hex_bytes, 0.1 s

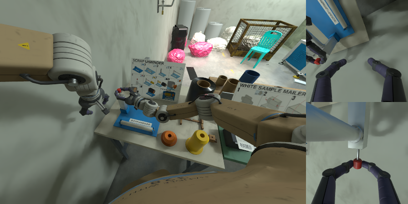R -200 404 465, -79 2 61, -61 0 -79, 14, tips 0 -14 145, 0 16 146. L -257 365 303, -31 89 33, -62 7 -78, 53, tips 0 35 146, 0 -34 146. Base. Head -21 47. Camera 623, 0 74 68, 100 0 0

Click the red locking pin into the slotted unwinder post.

82C7FF803800800800FFD800800800800800800800800800800800800939800800800800800800800800800800800
